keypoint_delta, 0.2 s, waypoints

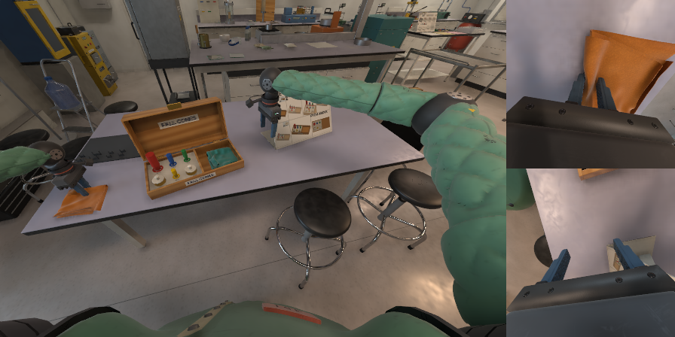R 68 431 660, 0 100 0, -45 0 89, 81. L -735 609 446, 2 100 -6, 24 -6 -97, 23. Base. Head 0 46. Camera 623, 0 72 69, 100 0 0

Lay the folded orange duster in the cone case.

R500500500 L500502497499500505502500495 B500500500
